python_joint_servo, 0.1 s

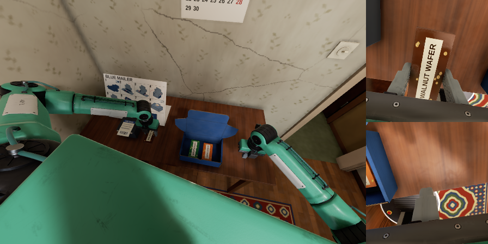R joints 31 32 -54 105 44 -97 43, 487 -158 142, 0 -1 -100, 18 -98 1, 0. L joints 56 65 -94 111 61 -64 64, 433 358 123, 1 1 -100, 18 -98 -1, 52. Torso joints 827. Base. Head 22 55. Camera 113 35 830, 54 21 -82, 37 -93 1
right.servo_j([0.541, 0.565, -0.943, 1.830, 0.762, -1.689, 0.754])
right.gripper.move(0.000)
left.servo_j([0.973, 1.134, -1.636, 1.940, 1.067, -1.124, 1.114])
left.gripper.move(0.052)
torso.move(0.827)
base.move(0.000, 0.000, 0.000)
head.move(0.382, 0.959)

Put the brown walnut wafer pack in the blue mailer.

left.servo_j([0.968, 0.999, -1.613, 1.939, 1.032, -1.203, 1.232])
left.gripper.move(0.048)
